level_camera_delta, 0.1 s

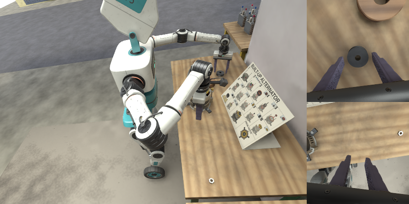R 119 638 513, 0 100 0, -32 0 -95, 37. L 404 851 1097, 0 100 0, -92 0 39, 74. Base. Camera 887, -12 71 70, 99 16 0

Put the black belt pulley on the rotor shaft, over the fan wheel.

R500500500 L501518500 B500500500
